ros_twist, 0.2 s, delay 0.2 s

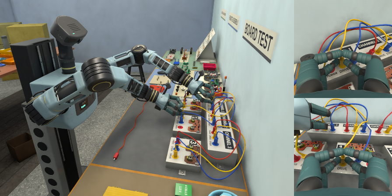R 579 53 76, 91 6 -40, 7 -100 1, 0, tips 19 -4 109, 19 8 109, -19 11 129, -19 -12 130. L 717 141 104, 86 -30 -42, -35 -94 -4, 0, tips 19 4 109, 19 -8 109, -19 -15 131, -19 8 128. Base. Camera 612 -814 539, -21 88 -43, 97 22 -1

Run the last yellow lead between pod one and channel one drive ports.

right_twist: {linear: {x: -0.001, y: -0.001, z: -0.015}, angular: {x: 0.00, y: 0.00, z: 0.00}}
right_gripper: {position: 0.000}
right_thumb: {thumb_x: 0.000, thumb_y: 0.000, thumb_z: 0.000}
right_index: {index_x: 0.000, index_y: 0.000, index_z: 0.000}
right_middle: {middle_x: 0.000, middle_y: 0.000, middle_z: 0.000}
right_ring: {ring_x: 0.000, ring_y: 0.000, ring_z: 0.000}
left_twist: {linear: {x: 0.000, y: -0.001, z: -0.014}, angular: {x: 0.00, y: 0.00, z: 0.00}}
left_gripper: {position: 0.000}
left_thumb: {thumb_x: 0.000, thumb_y: 0.000, thumb_z: 0.000}
left_index: {index_x: 0.000, index_y: 0.000, index_z: 0.000}
left_middle: {middle_x: 0.000, middle_y: 0.000, middle_z: 0.000}
left_ring: {ring_x: 0.000, ring_y: 0.000, ring_z: 0.000}
cmd_vel: {linear: {x: 0.000, y: 0.000}, angular: {z: 0.00}}
